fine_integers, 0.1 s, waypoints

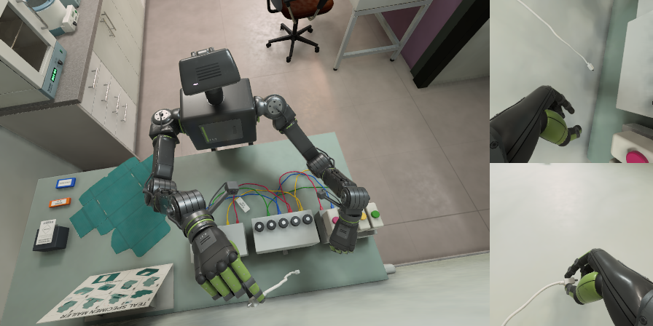R 664 57 731, 82 48 -30, 28 12 95, 0, tips 12 38 123, 22 57 125, 7 45 62, -10 43 56, -22 42 51. L 583 366 282, 21 28 -94, -77 64 2, 14, tips 15 -27 124, 16 -67 125, 7 -44 74, -10 -40 66, -21 -39 60. Base. Camera 626 80 1175, -42 -1 -91, 14 99 -7
66430,5731,73105,11035,18534,13817,0,1166,3801,12318,2180,5743,12514,687,4482,6227,-1004,4313,5593,-2177,4209,5102,58312,36612,28183,-11920,25501,2407,1401,1507,-2657,12429,1553,-6726,12519,660,-4390,7377,-981,-4015,6598,-2120,-3875,5968,0,0,0

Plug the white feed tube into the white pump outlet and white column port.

64562,5681,74627,10765,18338,13973,0,1919,6031,11384,2071,3332,11333,685,4486,6221,-1027,4255,5612,-2139,4209,5102,58337,36543,28209,-11904,25504,2457,1481,1550,-2643,12436,1533,-6782,12526,656,-4398,7396,-987,-4011,6589,-2093,-3869,5971,78,-29,-1
